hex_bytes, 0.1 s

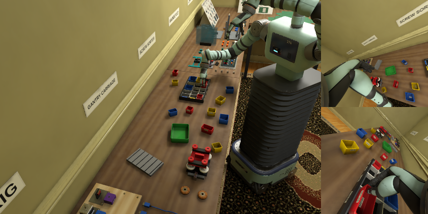R 261 926 1507, 5 100 2, -46 4 -89, 0, tips 13 34 105, 20 44 106, 6 46 105. L 355 471 1223, 1 100 0, 89 0 45, 81, tips 13 10 103, 18 -89 104, 3 -90 105. Base. Camera 985, -3 59 81, 100 4 0

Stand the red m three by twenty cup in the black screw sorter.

8037FF82E800800800FFF800800800800800800800800800800800800800800800000800800800800800800800800800800800800
